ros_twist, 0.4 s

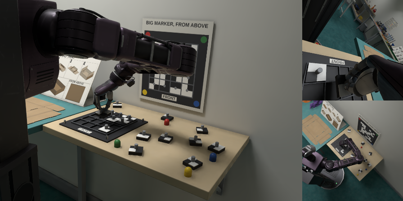R 402 -80 80, 12 6 -99, -49 87 -1, 5, tips 13 29 105, 20 47 106, 5 47 105, -8 35 50, -18 34 45. Base. Camera -483 -465 404, 94 21 -28, 23 -97 6

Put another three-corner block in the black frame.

twist: {linear: {x: 0.054, y: 0.074, z: -0.053}, angular: {x: 0.01, y: -0.05, z: -0.07}}
gripper: {position: 0.000}
thumb: {thumb_x: 0.000, thumb_y: 0.000, thumb_z: 0.000}
index: {index_x: 0.000, index_y: 0.000, index_z: 0.000}
middle: {middle_x: 0.000, middle_y: 0.000, middle_z: 0.000}
ring: {ring_x: 0.000, ring_y: 0.000, ring_z: 0.000}
little: {little_x: 0.000, little_y: 0.000, little_z: 0.000}
cmd_vel: {linear: {x: 0.000, y: 0.000}, angular: {z: 0.000}}
